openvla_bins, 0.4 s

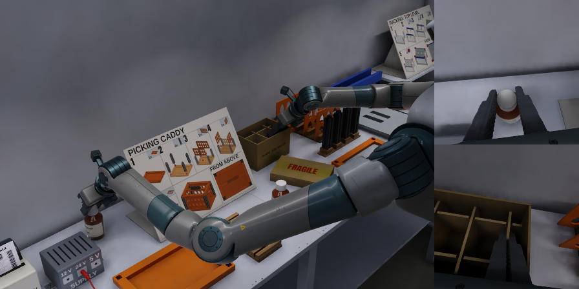R 213 -45 1913, -43 45 78, 71 -36 60, 3. L -379 189 1476, -45 45 77, 69 -37 62, 33. Base. Camera 985, -3 -87 -49

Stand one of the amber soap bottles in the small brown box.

128 128 128 128 128 128 36 128 128 128 128 128 128 1 128 128 128
